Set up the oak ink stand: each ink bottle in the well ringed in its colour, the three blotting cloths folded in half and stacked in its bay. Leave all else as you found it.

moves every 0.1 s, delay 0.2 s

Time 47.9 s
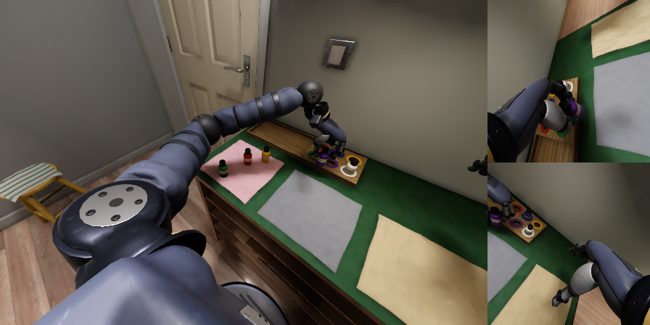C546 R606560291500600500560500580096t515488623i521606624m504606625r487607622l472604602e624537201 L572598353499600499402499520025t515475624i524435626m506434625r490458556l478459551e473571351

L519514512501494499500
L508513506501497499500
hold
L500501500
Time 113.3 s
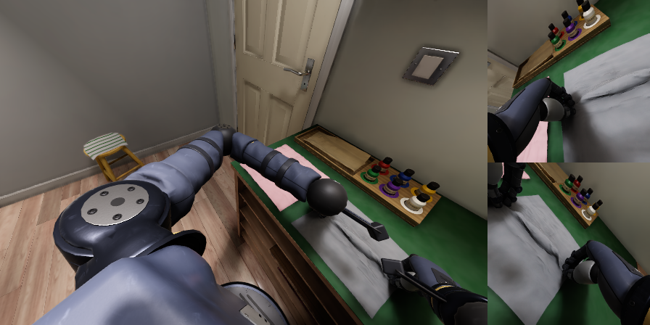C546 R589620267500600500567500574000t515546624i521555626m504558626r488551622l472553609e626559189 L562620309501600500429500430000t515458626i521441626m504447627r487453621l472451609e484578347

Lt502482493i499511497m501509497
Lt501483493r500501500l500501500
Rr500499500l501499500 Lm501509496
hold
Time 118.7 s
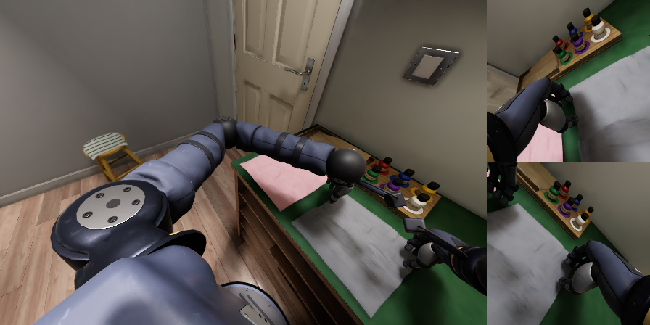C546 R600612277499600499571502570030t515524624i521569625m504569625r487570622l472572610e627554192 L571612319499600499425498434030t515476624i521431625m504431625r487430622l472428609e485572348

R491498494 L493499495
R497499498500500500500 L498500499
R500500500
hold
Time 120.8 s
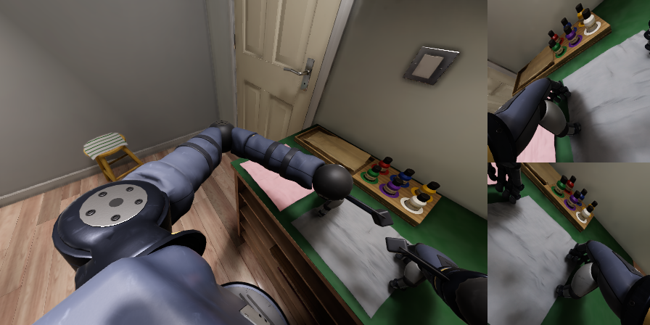C546 R593618271500600500572500569062t515508624i521585625m504585625r487586622l472588610e626556192 L566617313500600499424499435062t515492624i521415625m504415625r487415622l472412609e483575348

R500503500
hold
hold
R499501499500499500500t500504500i500495500m500496500r500496500l500498500 L499500499500499500500t500494500i500505500m500504500r500504500l500504500
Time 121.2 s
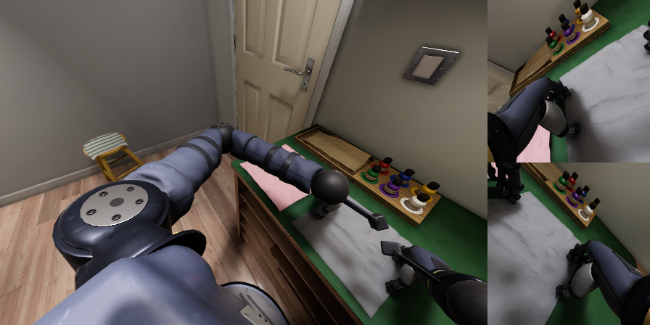C546 R593620271500600500572500569062t515508624i521585625m504585625r487586622l472588610e627558193 L566620313500600500424500434062t515492624i521415625m504415625r487415622l472412609e483576348

R498501498t500505500m500495500r500495500l500497500 L498500498m500505500r500505500
R497501497t500505500i500495500l500497500 L498500498t500494500i500505500r500505500l500504500
R497501497t500505500i500495500m500495500r500495500l500497499 L497500498t500495500i500505500m500505500r500505500l500504500
R498501498t500504500i500495500m500495500r500495500l500497500 L497500498500499500500t500496500i500505500m500505500r500505500l500504500
R498501498500499500500t500504500i500495500r500495500l500496500 L498500498t500496500i500505500m500505500r500505500l500504500
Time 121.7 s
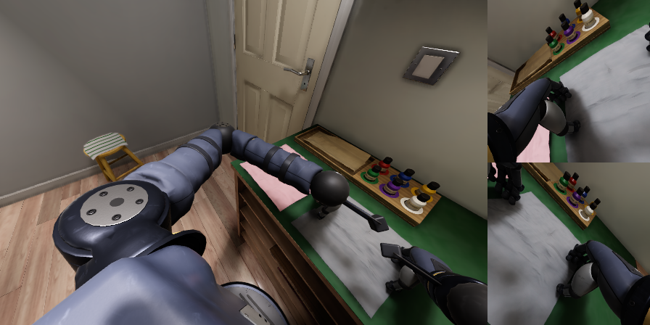C546 R592620271500600500571500570055t515511624i521580625m504582625r487581622l472585610e627558192 L565620313500600500425500434053t515487624i521419625m504419625r487419622l472416609e483577348

R497501497t500504500i500495500m500495500r500494500l500495500 L498501498t500497500i500505500m500505500r500505500l500504500
R497501497t500504500i500495500m500495500r500494500 L497501498t500497500i500505500m500505500r500505500l500504500
R498501497t500504500i500495500r500494500l500496500 L497500498500499501500t500497500i500505500m500505500r500505500l500504500
R498501497499499500500t500504500i500495500m500495500r500494500l500495500 L497500497t500497500i500505500m500505500r500506500l500504500
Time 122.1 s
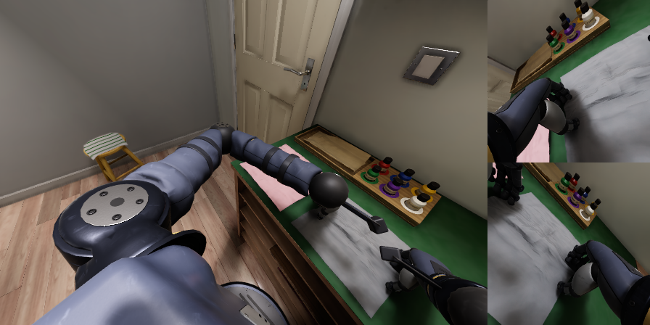C546 R591620270500600500571500571045t515516624i521574625m504578625r487575622l472580609e626558192 L564620312500600500426500433043t515482624i521424625m504424625r487425622l472422609e483577348

R497501497t500504500i500495500m500495500r500494500 L498501497500499500500t500496500i500505500m500505500r500505500l501504500
R497501497t499504500i500495500m500495500r500494500l500495500 L498501498t500496500i500505500m500505500r500506500l501504500
R497501498t499504500i500495500m500495500r500494500l500495500 L497501498i500506500m500505500r500506500l500505500
R497501498500499500500t500504500i500495500m500495500r500494500l500495500 L497501497t500496500i500506500m500505500r500506500l500505500
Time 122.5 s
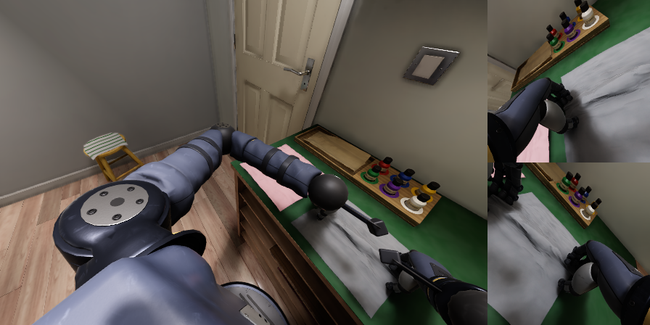C546 R590620269500600500570500571034t516521624i521568625m504573625r487567622l472574609e626558191 L563620311500600500427500432035t515478624i521428626m504430625r487432622l472427609e483577347

R497501497t500504500i500495500m500495500r500494500l500495500 L497501497t500496500i500507499m500505500r500506500l500505500
R498501497t500504500i500495500m500494500r500494500l500495500 L497501497500499500500t500496500i500508499m500505500r500506500l500506500
R497501497t500504500i500495500m500494500r500494500l500495500 L497501498t500496500i500507499m500505500r500506500l500506500
R497502497500499501500t499504500i500495500m500494499r500494499l500494500 L497501498t500496500i500505500m500505500r500506500l500506500
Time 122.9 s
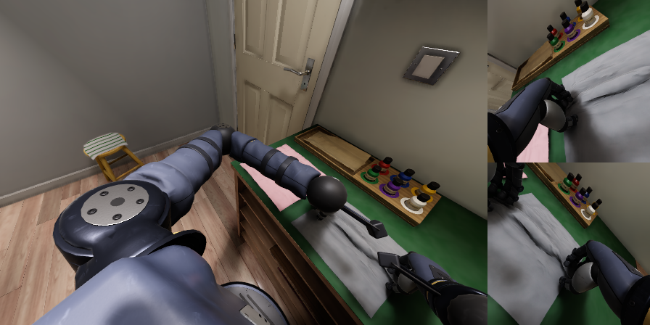C546 R589620268500600500569500572024t515527624i521562625m504569626r487560622l472568609e626558191 L562620310500600500427500432025t515474624i521432626m504436625r487439622l472433610e483577347

R497502497t499504500i500494500m500493499r500494499l500494500 L497501498t500496500i500504500m500506500r500506500l500506500
R497502497t500504500i500493499m500498499r500494500l500494500 L497501497499499501500t500496500i500504500m500503499r500506500l500506500
R497502497t500504500i500497499r500495500l501494500 Lt500496500i500505500m500501499r500506500l500506500
R497502498499499500500t500505500r500496500l501494500 L498501498t500495500i500505500l500506500
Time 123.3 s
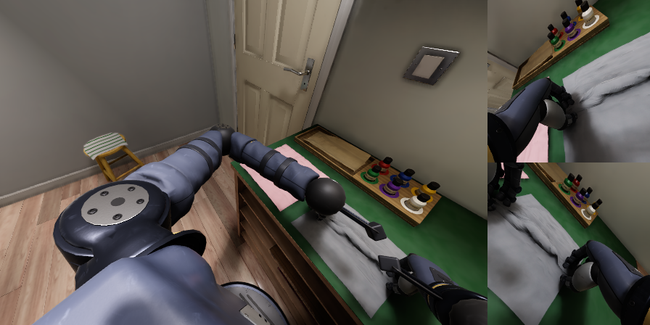C546 R588620267500600500569500573015t515531624i521559627m504563625r487553622l472561609e626558190 L561620309501600500427501431015t515469624i521440625m504439626r487447622l472440610e483578347

R498502498t500505500l500494500 Lt500495500i500506500l500506500
Rt500505500l500494500 L499501499500499500500t500495500i500507499l501505499
R499502499500499501500t500505500l500495500 Lt500495500i500503499
Rt500505500 Lt500494500
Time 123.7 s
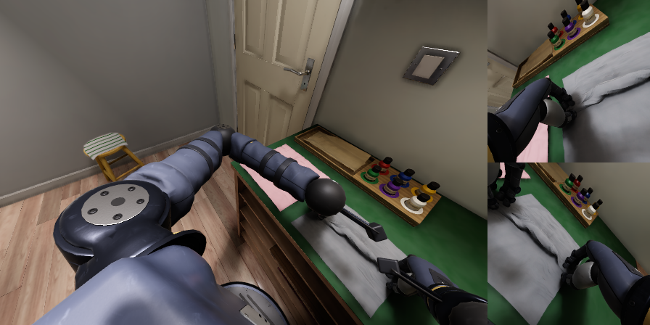C546 R588620266500600500568500573011t515536624i521559626m504564625r487547622l472554610e626558190 L560620309500600500428500431008t515465624i521442627m504440625r487452622l472448610e483578347

Rt500506500 Lt500494500
Rt500507499 Lt500493499
Rt500507499 Lt500493499
Rt500506498i500495499r500508500l500507500 Li499505499r500496500l500496501
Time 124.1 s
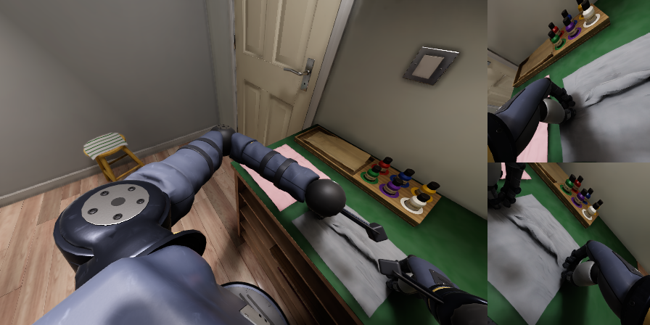C546 R588620266500600500568500574008t515539625i521559626m504564625r487547622l472549610e626558190 L560620308500600500429500430004t515461625i521443626m504440625r487452622l473451609e484578347

Rt500511495i499491497m501497499l500508500 Lt501489496i499508497m500503499
Rt501517493i499488496m501495499r500506500l500506500 Lt502483493i499512496m501505498l500497500
Rt501517493i499488496 Lt502481492i499512495r500499500
Lt502482493
